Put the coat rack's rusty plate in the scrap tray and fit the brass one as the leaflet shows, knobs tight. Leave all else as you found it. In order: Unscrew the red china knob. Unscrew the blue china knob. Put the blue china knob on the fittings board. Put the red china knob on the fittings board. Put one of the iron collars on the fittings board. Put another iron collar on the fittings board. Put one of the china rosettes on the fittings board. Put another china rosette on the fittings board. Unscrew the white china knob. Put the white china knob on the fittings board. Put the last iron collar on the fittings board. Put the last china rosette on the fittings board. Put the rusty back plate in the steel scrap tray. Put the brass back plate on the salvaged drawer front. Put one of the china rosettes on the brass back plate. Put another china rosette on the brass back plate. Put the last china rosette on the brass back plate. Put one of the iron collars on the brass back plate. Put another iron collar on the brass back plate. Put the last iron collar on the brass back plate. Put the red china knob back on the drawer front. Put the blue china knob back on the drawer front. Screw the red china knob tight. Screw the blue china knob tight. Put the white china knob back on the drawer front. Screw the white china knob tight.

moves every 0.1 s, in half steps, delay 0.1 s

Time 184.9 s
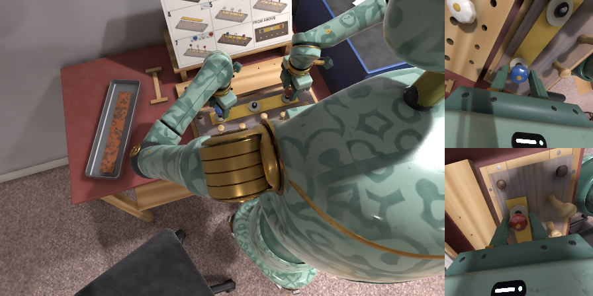C568 R553702379500600500540500408043e616611386 L495702363500600500569500427043e453659305

R499500498499400498500 L499498498501392502500e497496503
R500498500502400499500 L500500500501392502500
R502498499502400499500 L502500499500392500500
R502498499500400500500 L500498500500392500500e496494502
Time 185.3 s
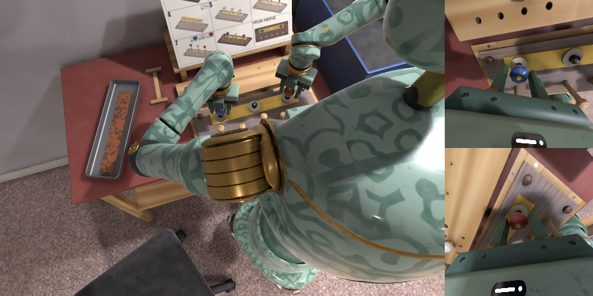C568 R553702379500600500592500461043e613607386 L495702363499600500600501500043e452658306

R499500498499400498500 L499498498500390500500
R499498498502400499500 L501500497500390500500
R499500498502400499500 L500500500501392502500e496498502
R500500500500406500500 L500498500501400502500
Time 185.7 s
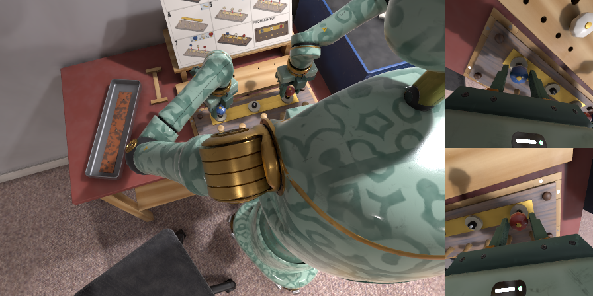C568 R553702378500600500594500534043e610602385 L495702363500600499568501573043e450656307

R500498500500440500500 L502498499500436500500
hold
hold
R502500499499502498460 L499500498500500500460
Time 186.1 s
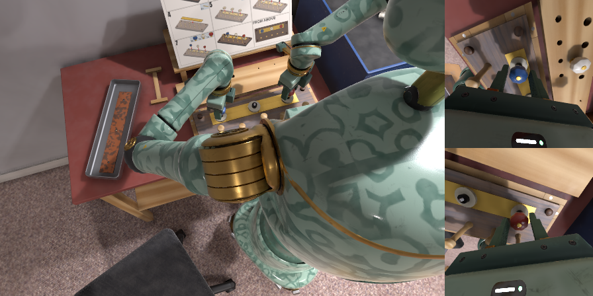C568 R553702379500600500569500572043e608600385 L495701363500600499526501596043e450656308

R502500499499500498460 L499500498500500500460
R499500498500500500467 L500500500502500499465
hold
R499500498500508500500 L500500500500508500500
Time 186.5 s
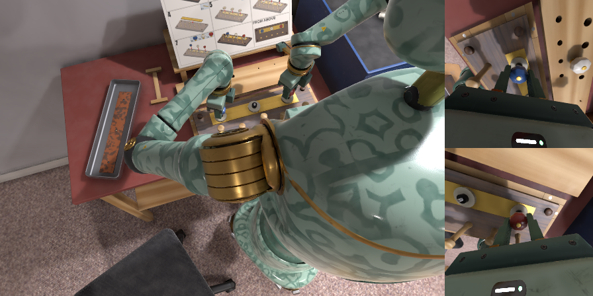C568 R553702379500600500569500572033e608600385 L495702363500600499526501596033e450656307

R499500498500546500500 L500500500500546500500
R499500498498586501500 L500500500500588500500e505508496
R499500498498606501500 L500500500500606500500
R500500500500610500500 L500500500499610498500e506508495
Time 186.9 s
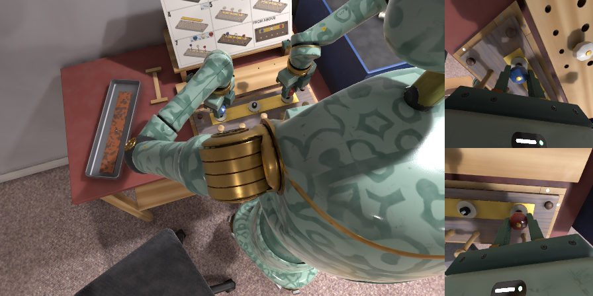C568 R553702379500600500589500546033e609602385 L495702363499600500557501582033e450656307

R502500499499610503500 L500500500499610498500
R502500499499610503500 L499500498499610498500
R502500499499610503500 L499500498499610498500e505508496
R502500499499610503500 L499500498499610498500
